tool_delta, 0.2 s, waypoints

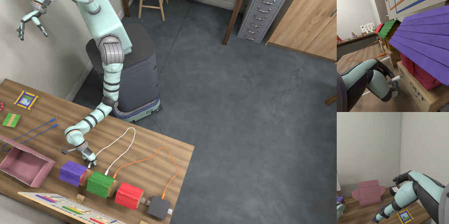R -613 768 696, 17 63 -76, -88 -26 -41, 81, tips 13 -10 103, 18 89 104, 3 90 105. L -419 1176 174, -18 86 -49, -93 2 37, 1, tips 15 -28 90, 15 -47 92, 5 -38 52. Base. Camera 1210, 0 92 38, 100 0 0

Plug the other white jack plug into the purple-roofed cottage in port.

R500501501 L505500503500500500499t503485491i504516488m500500500 B500500500
